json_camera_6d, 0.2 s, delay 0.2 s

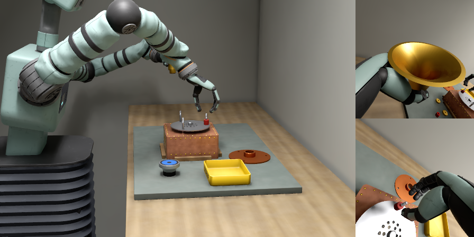R 88 -31 1595, 1 97 25, 96 6 -26, 27, tips 12 20 104, 20 59 105, 5 59 105. L -20 -211 1980, 9 53 -84, -100 3 -8, 28, tips 13 -19 104, 20 -58 105, 5 -59 105. Base. Camera 1363, -1 -97 -25
{"right": {"position": [0.088, -0.031, 1.595], "rotation": [0.268, -0.242, 0.932, 0.963, 0.059, -0.262], "gripper": 0.027, "thumb": [0.012, 0.020, 0.104], "index": [0.020, 0.059, 0.105], "middle": [0.005, 0.059, 0.105]}, "left": {"position": [-0.020, -0.211, 1.980], "rotation": [0.016, -0.846, -0.533, -0.996, 0.033, -0.083], "gripper": 0.028, "thumb": [0.013, -0.019, 0.104], "index": [0.020, -0.058, 0.105], "middle": [0.005, -0.059, 0.105]}, "base": [0.000, 0.000, 0.000]}

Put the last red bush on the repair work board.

{"right": {"position": [0.089, -0.012, 1.600], "rotation": [0.268, -0.242, 0.932, 0.963, 0.058, -0.262], "gripper": 0.027, "thumb": [0.012, 0.020, 0.104], "index": [0.020, 0.060, 0.105], "middle": [0.005, 0.059, 0.105]}, "left": {"position": [-0.020, -0.211, 1.979], "rotation": [0.017, -0.845, -0.534, -0.996, 0.033, -0.083], "gripper": 0.013, "thumb": [0.015, -0.031, 0.101], "index": [0.019, -0.052, 0.103], "middle": [0.005, -0.052, 0.103]}, "base": [0.000, 0.000, 0.000]}
